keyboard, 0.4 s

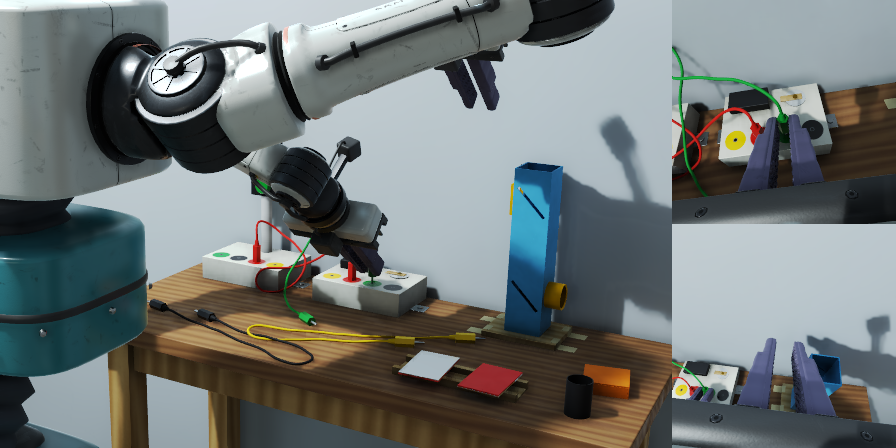R 194 168 1285, 37 64 67, 87 0 -48, 20. L 57 424 1362, 37 64 67, 87 1 -49, 13. Base. Camera 493, 1 26 97, 100 -2 0

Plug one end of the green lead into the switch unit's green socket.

L> a3 f18 s1 x13
